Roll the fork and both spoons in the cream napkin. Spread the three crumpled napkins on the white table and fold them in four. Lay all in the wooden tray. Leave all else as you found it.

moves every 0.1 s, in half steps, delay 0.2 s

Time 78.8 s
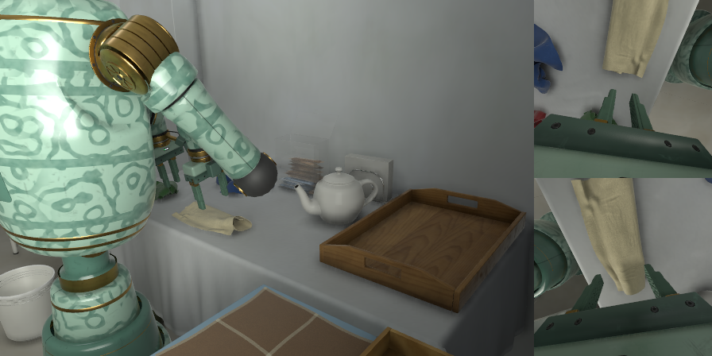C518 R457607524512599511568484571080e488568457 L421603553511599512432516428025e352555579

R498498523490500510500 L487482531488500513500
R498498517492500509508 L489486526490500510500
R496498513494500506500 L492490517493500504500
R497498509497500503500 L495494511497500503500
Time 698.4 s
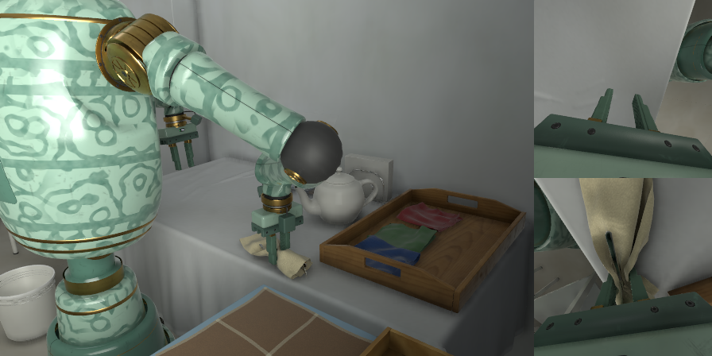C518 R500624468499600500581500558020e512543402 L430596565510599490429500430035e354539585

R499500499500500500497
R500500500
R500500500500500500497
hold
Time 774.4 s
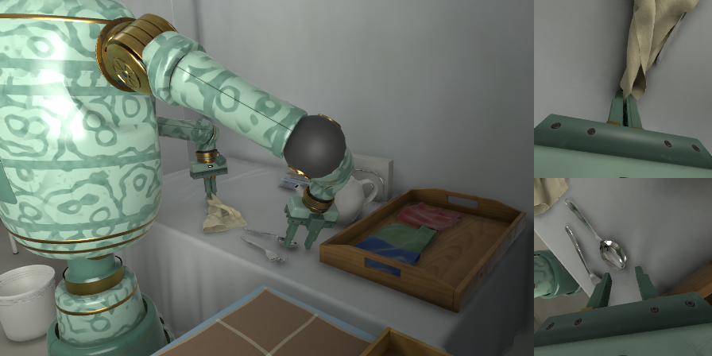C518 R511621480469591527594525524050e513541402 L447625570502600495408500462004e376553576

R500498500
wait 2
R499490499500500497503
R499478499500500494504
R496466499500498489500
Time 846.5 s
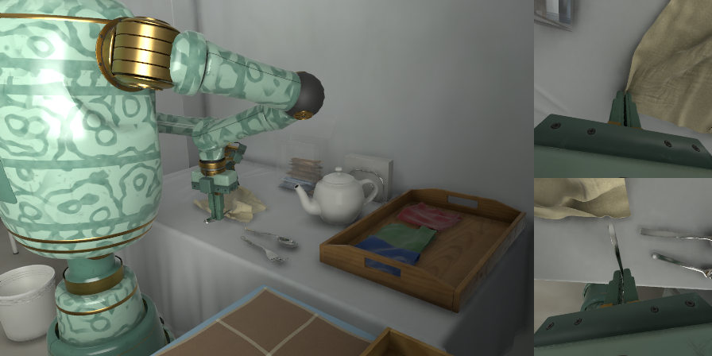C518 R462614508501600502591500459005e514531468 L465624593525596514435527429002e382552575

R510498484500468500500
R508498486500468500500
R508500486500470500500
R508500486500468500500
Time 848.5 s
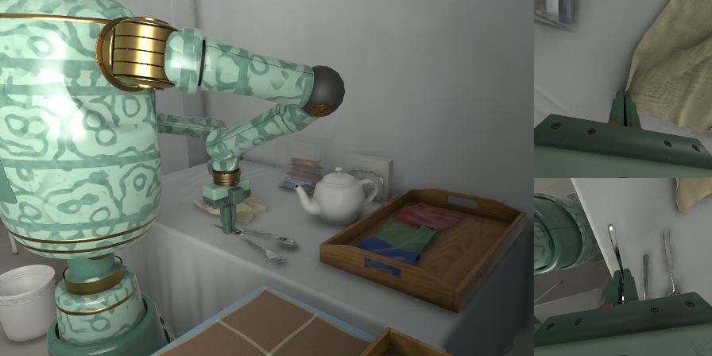C518 R470616492498600502573501569005e521527453 L465624593525596514435527429002e382552575

R500506500
R499508501
R497510500
R499512499
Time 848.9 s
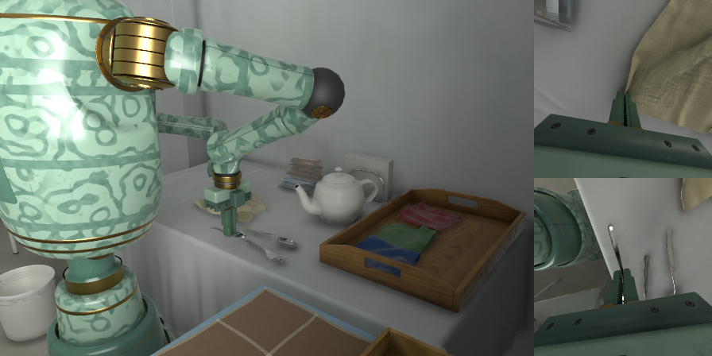C518 R470618491498600502571501570005e521528452 L465624593525596514435527429002e382552575

R501514499
R500512500
R499510499
R499510499
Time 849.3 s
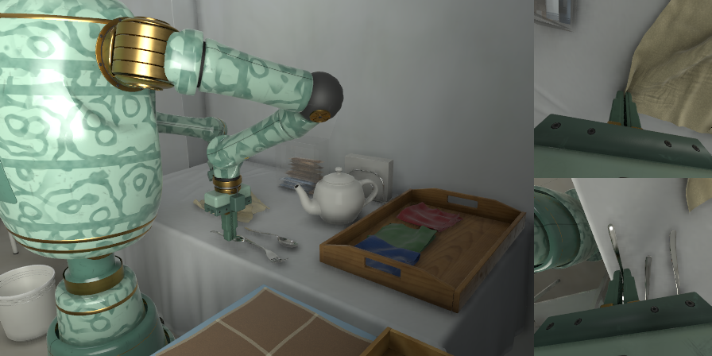C518 R470621491498600501571501570005e521530452 L465624593525596514435527429002e382552575

R500510500
R500506500
R500504500
R499504499
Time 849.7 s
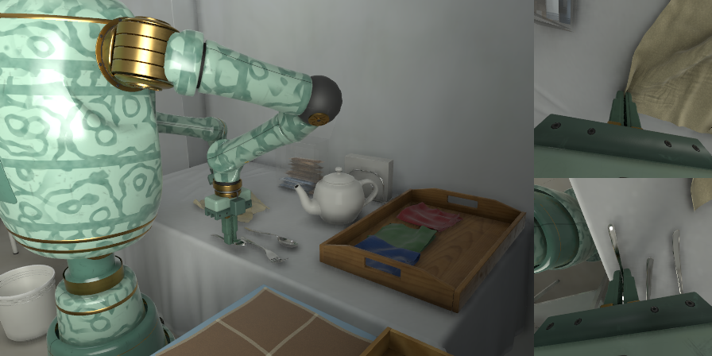C518 R470623491498600501571501570005e520531452 L465624593525596514435527429002e382552575

hold
R500502500
R500502500
hold
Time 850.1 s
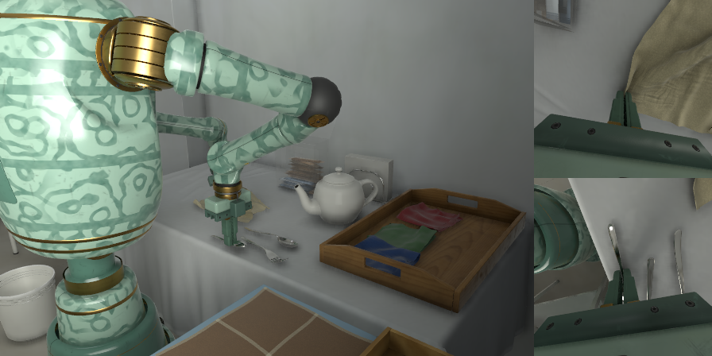C518 R470624491498600502571501570005e520532452 L465624593525596514435527429002e382552575

hold
R500500500
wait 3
R499502499
hold
hold
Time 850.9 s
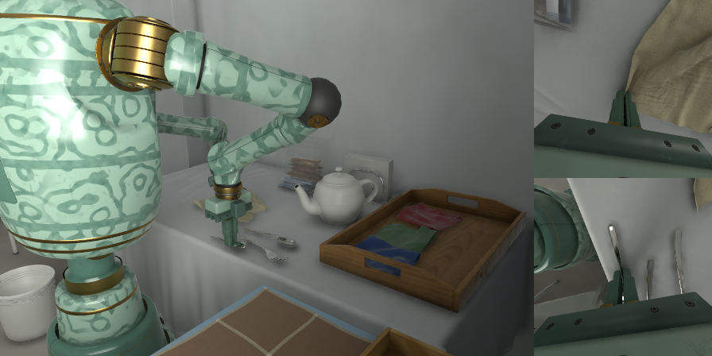C518 R470624491498600502571501570005e520532452 L465624593525596514435527429002e382552575

R500500500
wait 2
R500500500501500499510
R500500500501500499505
R499500499
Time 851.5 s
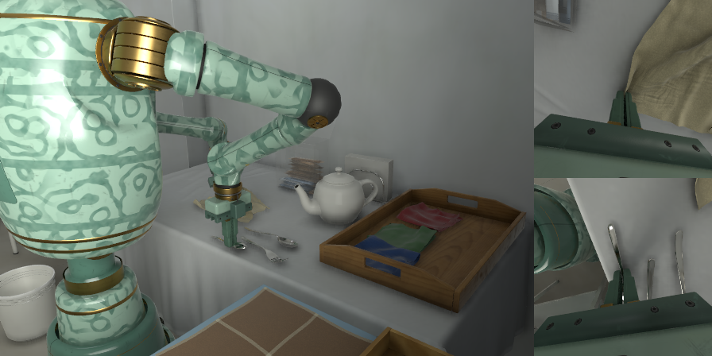C518 R470624491498600502571501570005e520533452 L465624593525596514435527429002e382552575

hold
R499500499500500500504
hold
hold
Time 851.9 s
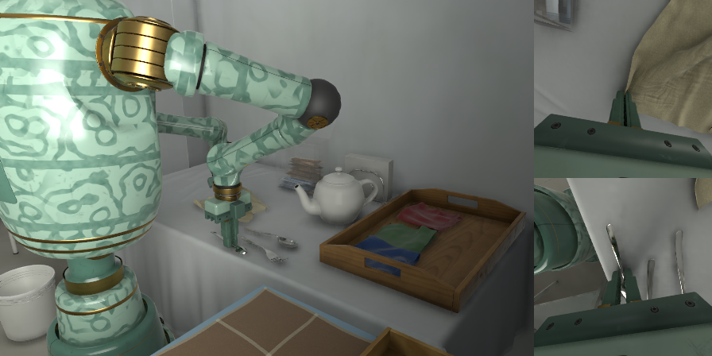C518 R470625491498600502571500570010e520533452 L465624593525596514435527429002e382552575

hold
R500498500500500500505
hold
hold
hold
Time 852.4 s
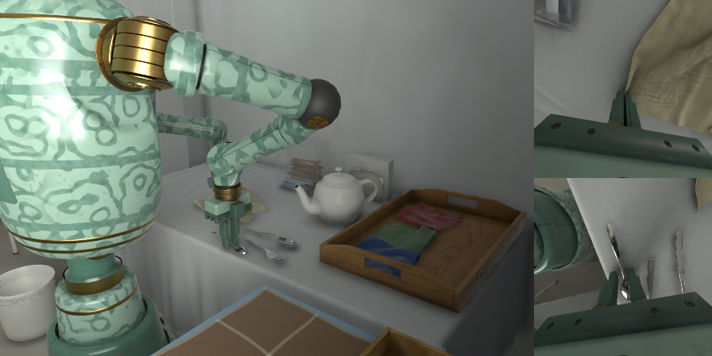C518 R470625491498600502571500570018e520533452 L465624593525596514435527429002e382552575

R500492500
R499476501
R500466503
R500462503
R499472501
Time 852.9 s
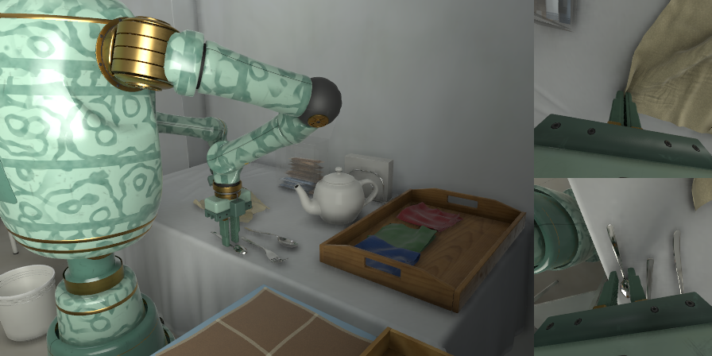C518 R470622492498600502571500570018e520531452 L465624593525596514435527429002e382552575

R500486500
hold
hold
hold
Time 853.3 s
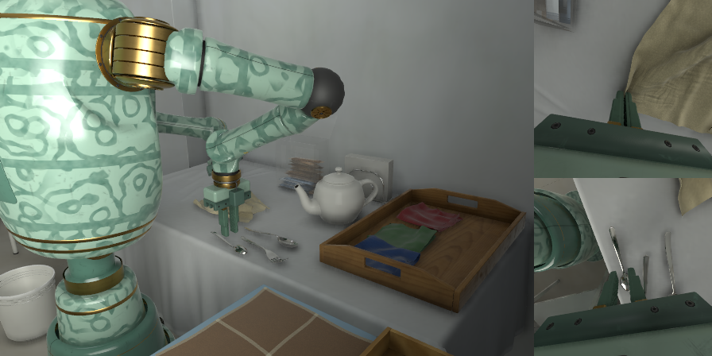C518 R470617492498600502571500570018e521528452 L465624593525596514435527429002e382552575

R500492511500500500504
R503484525500500500507
R507474542
R508468558
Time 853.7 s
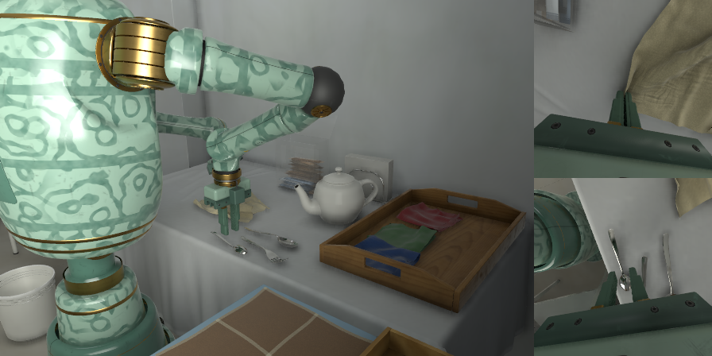C518 R470616494498600502571500570025e521527453 L465624593525596514435527429002e382552575

R513464570
R514466575500500500505
R514472575
R517480572
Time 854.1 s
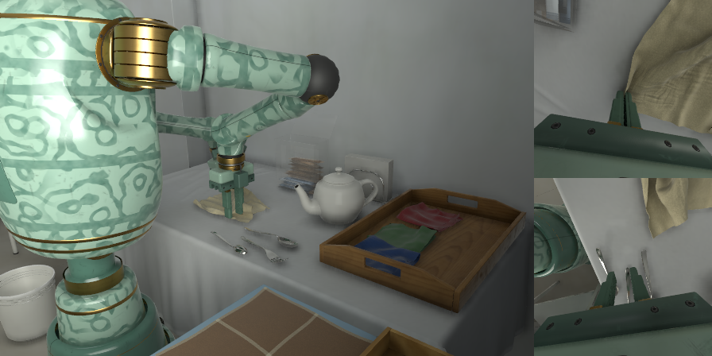C518 R473609507498600502571500570030e520522460 L465624593525596514435527429002e382552575

R518490567
R518498565503500500500
R521504567506500497500e481502532
R526506569508500497500
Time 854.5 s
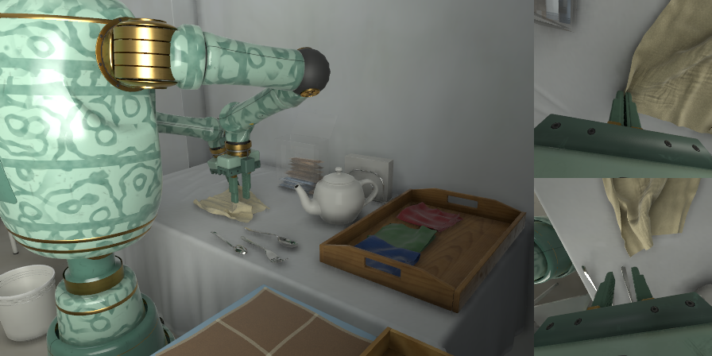C518 R476606522498600502571500570030e517519468 L465624593525596514435527429002e382552575

R527508570510500496500
R527512570510500496503
R526510569511500497500
R523510563511500497500
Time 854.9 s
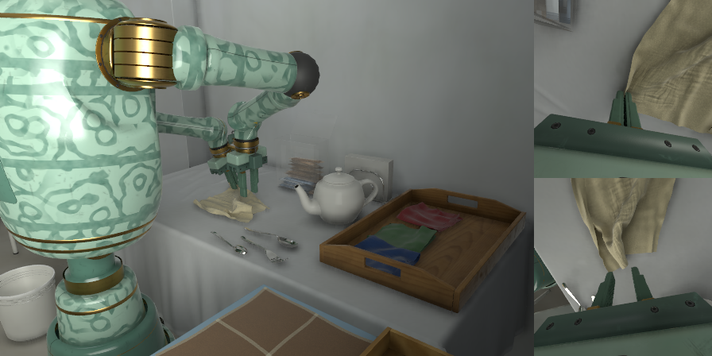C518 R482607537500600507571495570030e512521475 L465624593525596514435527429002e382552575

R521510553510500496500
R519510543510500496500
R513506532
R508502521504500498500
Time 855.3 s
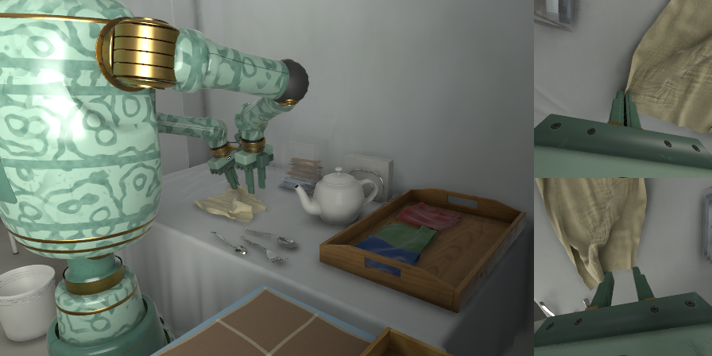C518 R487610549502599513571490570033e507525480 L465624593525596514435527429002e382552575

R504502510
hold
hold
hold
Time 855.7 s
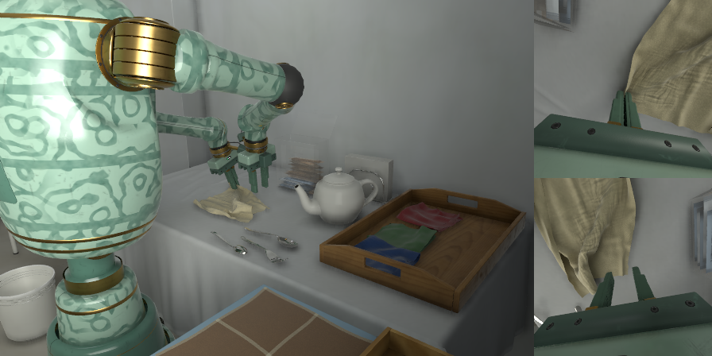C518 R488610554503599515571487569033e505527482 L465624593525596514435527429002e382552575

R501504499500504500500
R503508497497508503497
R503516497493514504500
R504522496489516506500
R504526496487518507500
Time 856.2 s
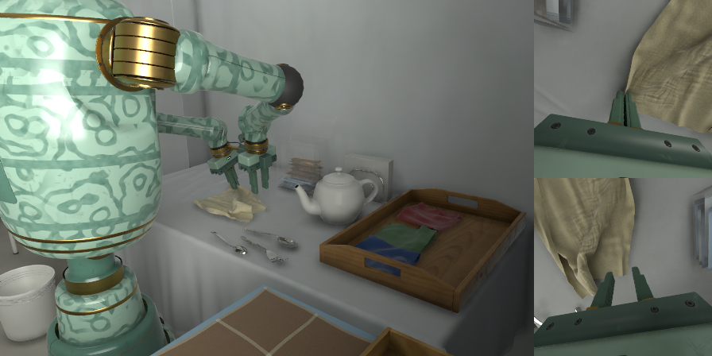C518 R489612553502599515573488567030e504528482 L465624593525596514435527429002e382552574

R504528496489518506500
R506526497492516503500
R503524497494510503497
R501522499496506502500
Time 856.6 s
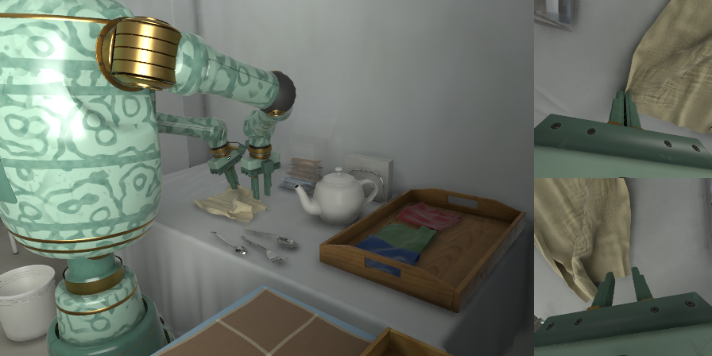C518 R490617553499600506581497558030e500532485 L465624593525596514435527429002e382552575

R500520500
R500518500
R500516497
R500514497
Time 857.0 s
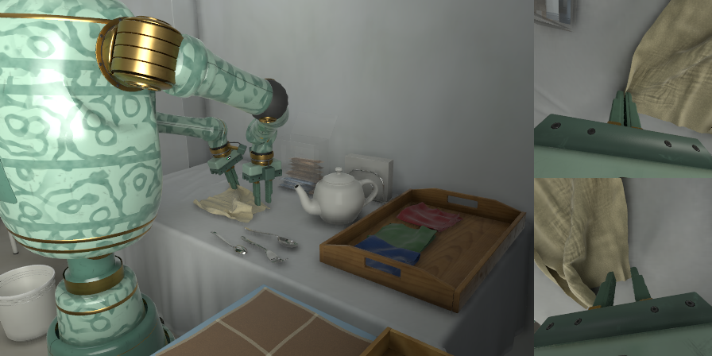C518 R490622552498600503584501554027e496535486 L465624593525596514435527429002e382552575

R500508500
R499502501
hold
hold
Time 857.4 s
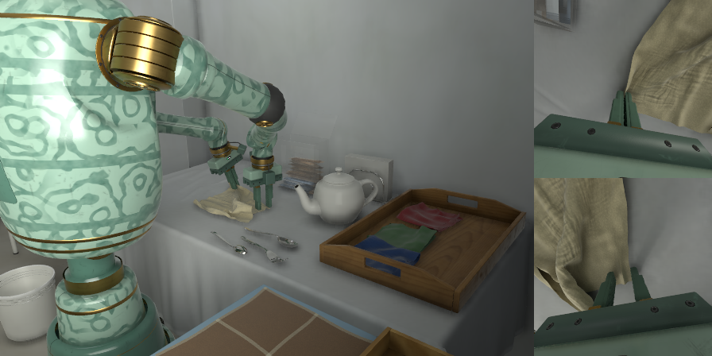C518 R491625552498600503584500554027e494537487 L465624593525596514435527429002e382552575

R500502500500500500496
hold
hold
hold
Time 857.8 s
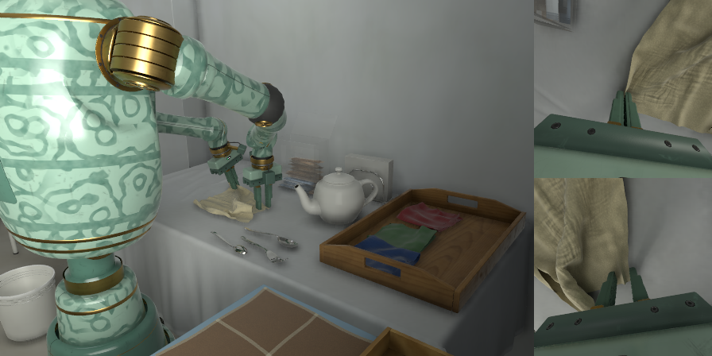C518 R491625552498600503584500554023e494537487 L465624593525596514435527429002e382552574

R499502499501500501495
hold
hold
hold
R499502499500500500495
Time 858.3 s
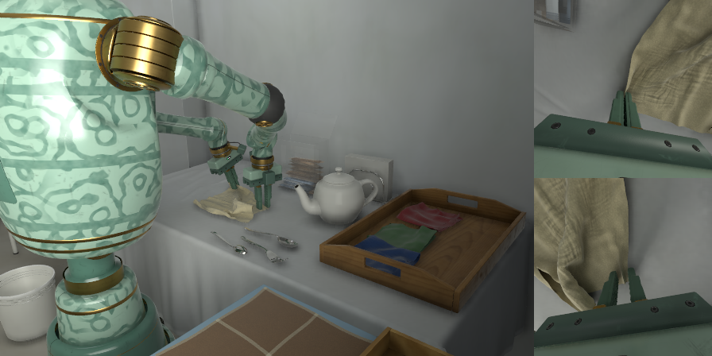C518 R490625552498600503584500554018e495537487 L465624593525596514435527429002e382552574

hold
hold
R501502499500500500496
hold
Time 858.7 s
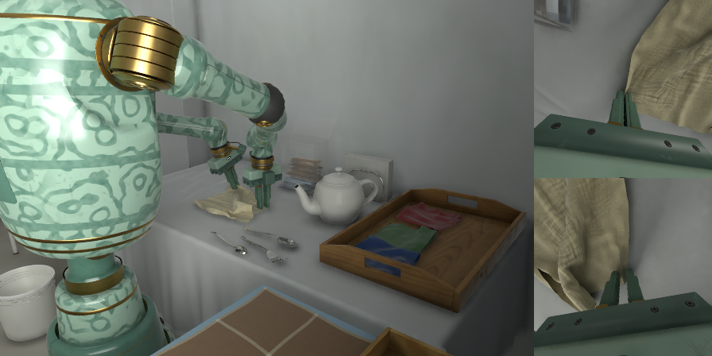C518 R490625552498600503584500554013e495537487 L465624593525596514435527429002e382552574

hold
R499502499500500500497
hold
R500502500500500500505
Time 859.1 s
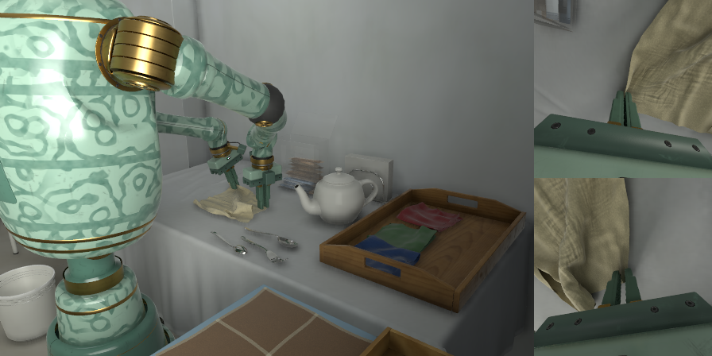C518 R490625552498600503584500554009e494537487 L465624593525596514435527429002e382552574

R500502500500500500497
R500502497500500500497
R500502497
hold
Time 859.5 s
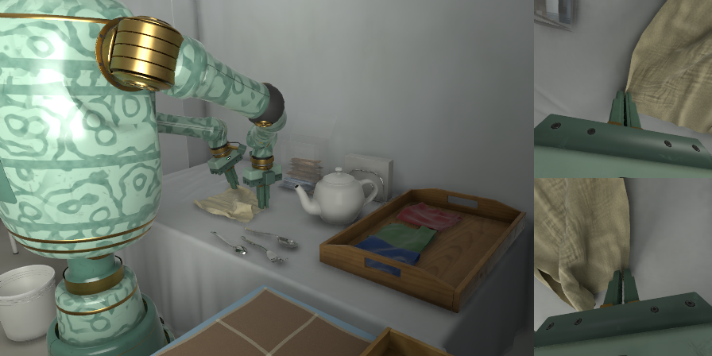C518 R490625553498600503584500554002e494537487 L465624593525596514435527429002e382552575

hold
R500502500500500500504
hold
hold
R501494499 L497494497
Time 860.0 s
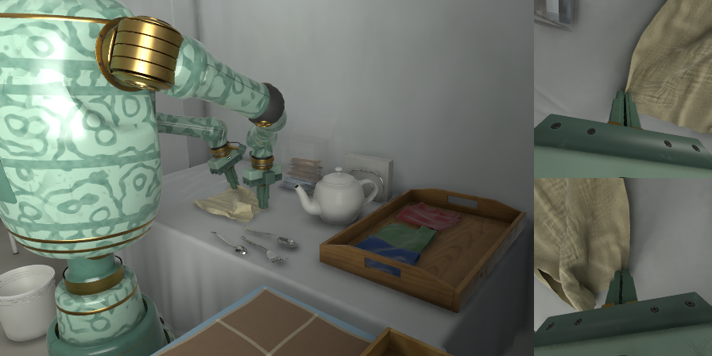C518 R490625553498600503584500554002e494537487 L465624593525596514435527429002e382552574

R501488499 L493488493
R501476501 L487480490
R500466503e516474501 L486476486
R501460501e517468500 L481470485
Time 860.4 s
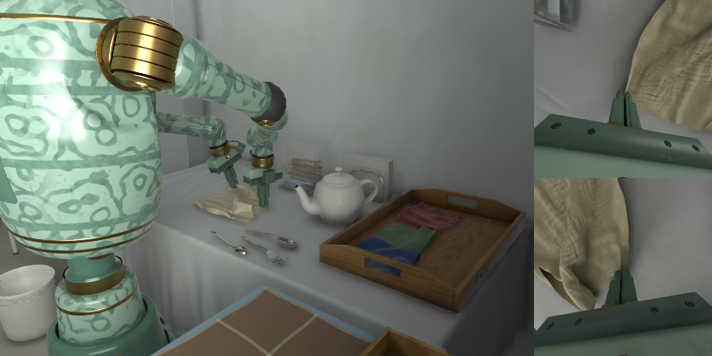C518 R491624552498600503584500554002e495537486 L464622592525596514435528429002e381552575

R500458500 L478466482
R496456496500498500500 L476462479499500501500
R489454492503494500500 L471460475496500504500
R483448483503488500500 L468452472493500507500
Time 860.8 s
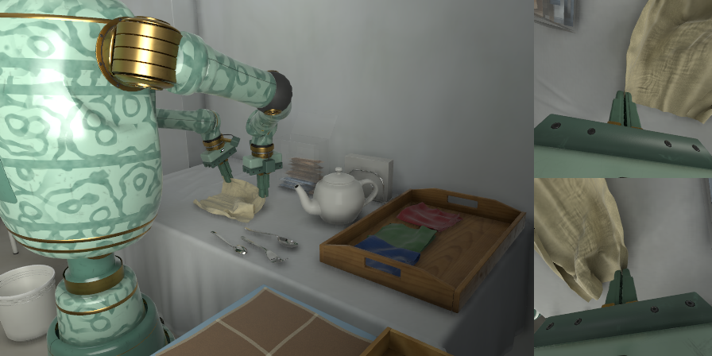C518 R491615553498600503584500554002e499531486 L460615589525596514435528429002e376550578

R475444476504484498500 L465446470492502509500
R468440470504482498500 L460440467490502510500
R465440467504482498500 L457438464489500512500
R462438464504482498500 L457434461488500513500
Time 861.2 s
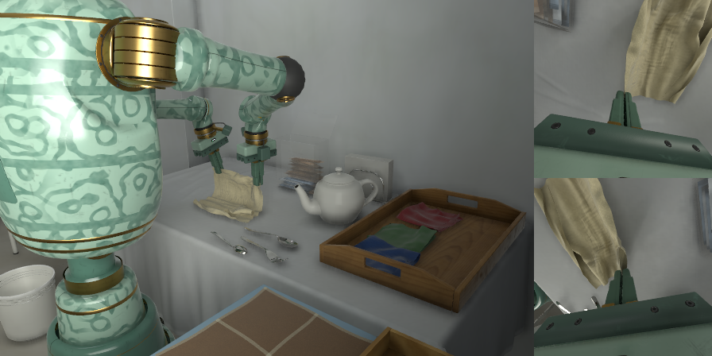C518 R487604549499600506579497561002e505524482 L453605583521597510433522429002e370546581

R462438461504484498500 L458436460489502514500
R464442463501488499500e517450485 L461440463492500511500
R467444465500492500500 L462444464492500509500
R468446467 L464444465493500507500
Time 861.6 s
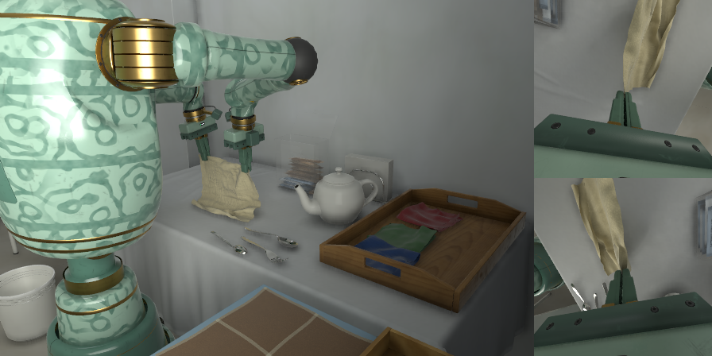C518 R479591542499599510571493570002e512514477 L444591575513599503432511428002e366539585

R468448467497498500500 L467446465494500506500
R467446465 L467444463496500504500
R465444464497498503500 L465444461496502504500
R464442463496500504500 L464442460496502504500
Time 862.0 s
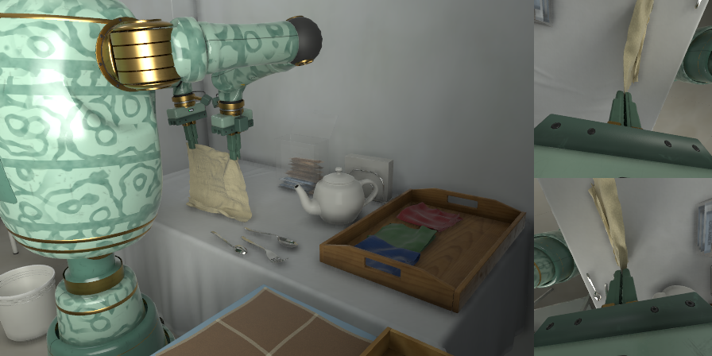C518 R472579535499600510569493572002e514505475 L437580568509600499432506427002e363531589

R464444463496500504500 L465444461496500504500
R467448465494500503500 L467448465496500504500
R470452468494500503500 L470452468
R472458471 L475458471497500503500
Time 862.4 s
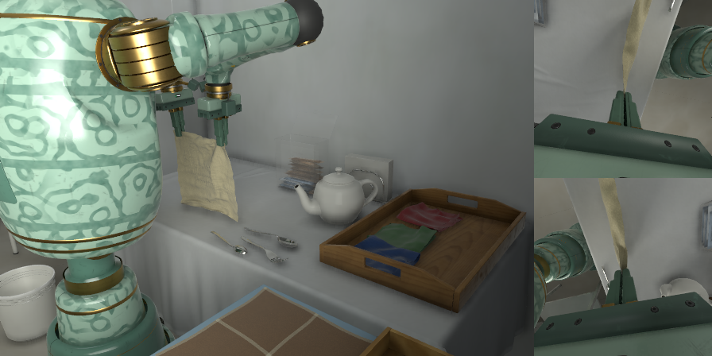C518 R465568527497600508569496572002e514495473 L429568560507600497431503427002e360523591

R477466475497500503500 L478464476497500503500
R484476482 L485474483
R490484490 L491484489
R496492496499500501500 L496492493
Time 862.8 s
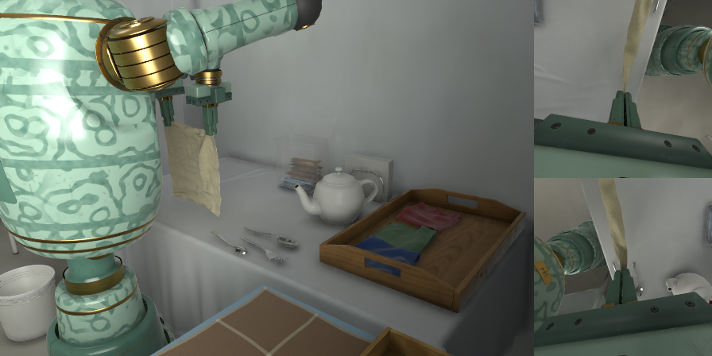C518 R459559521495600506569499572002e513488471 L424560555506600496431501428002e359516592

L497496497499500501500
hold
L500500500
R499498499
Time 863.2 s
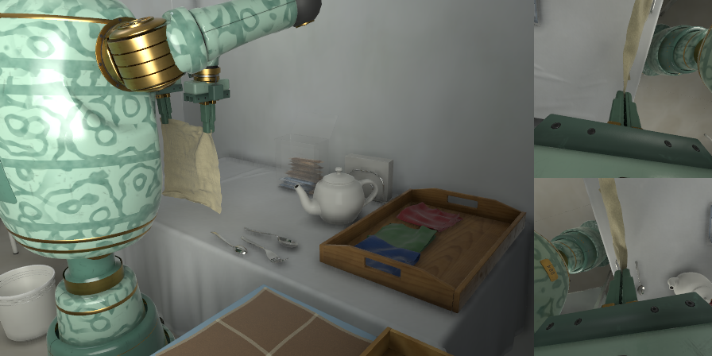C518 R458558520495600505569500572002e513486471 L423558554505600495431500428002e359514592

hold
hold
hold
hold
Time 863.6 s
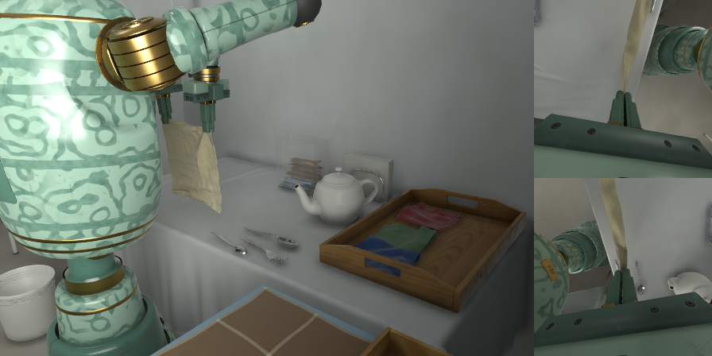C518 R458558520495600505569500572002e513486471 L423558554505600495431500428002e359514592

hold
hold
R494502494 L494502492e497510500
R487506488 L488506486
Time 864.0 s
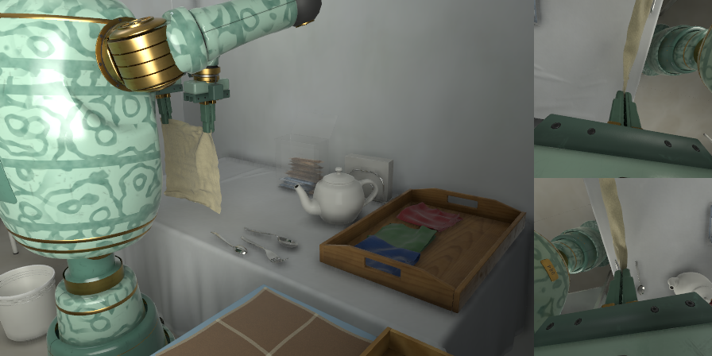C518 R458558520495600505569500572002e513486471 L423558554505600495431500428002e359514592

R478512479 L481510479
R475516474 L475516476
R477518475 L477518478
R483520481 L481520479
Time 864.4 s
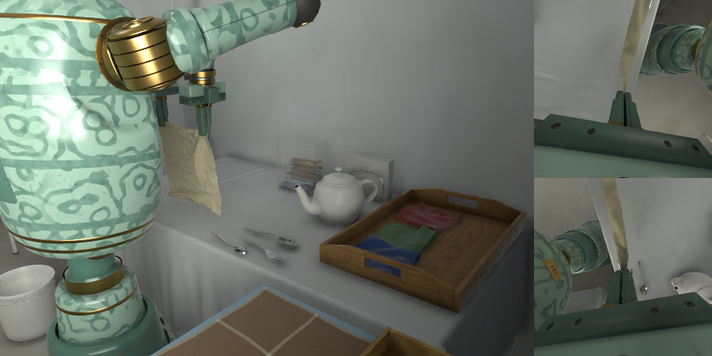C518 R455560517495600505569500572002e513486472 L420560550505600495431500428002e358516592

R490522487 L488522486
R493522493 L493524493
R496524496 L497524497
R499526499 L499524499
